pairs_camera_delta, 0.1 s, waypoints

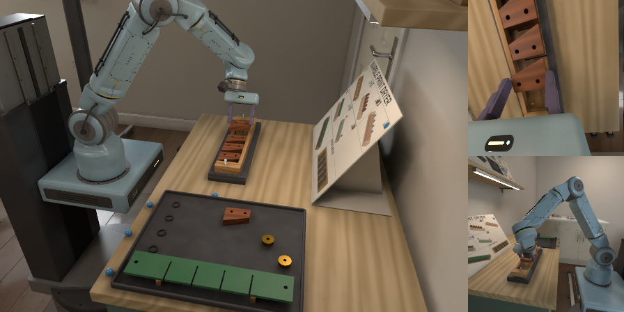R -8 -116 1133, -12 99 2, -98 -12 16, 58. Base. Camera 575, 2 -85 -53

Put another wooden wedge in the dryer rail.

position x=+0 y=+2 z=+1 grip=-10 | base forward=+0 left=+0 turn_left=+0.0
